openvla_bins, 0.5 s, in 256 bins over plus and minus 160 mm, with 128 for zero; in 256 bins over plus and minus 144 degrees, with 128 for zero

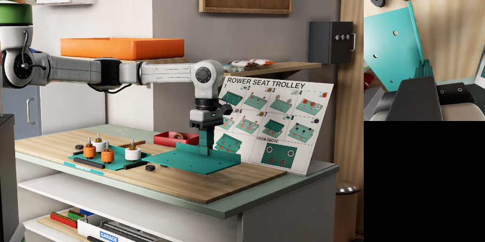R 72 86 1602, 1 98 18, 67 -14 73, 5. Base. Camera 449, 0 -98 -17

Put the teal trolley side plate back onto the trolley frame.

63 92 182 128 128 128 0 128 128 128
